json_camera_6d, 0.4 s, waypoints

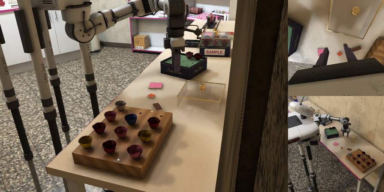R 127 -120 1085, 6 90 44, 9 44 -90, 48. Base. Camera 510, -6 -89 -44
{"arm": {"position": [0.127, -0.120, 1.085], "rotation": [0.994, -0.092, 0.053, 0.088, 0.436, -0.895], "gripper": 0.048}, "base": [0.000, 0.000, 0.000]}

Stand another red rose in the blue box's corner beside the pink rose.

{"arm": {"position": [0.079, -0.053, 0.957], "rotation": [0.994, -0.093, 0.052, 0.087, 0.433, -0.897], "gripper": 0.048}, "base": [0.000, 0.000, 0.000]}
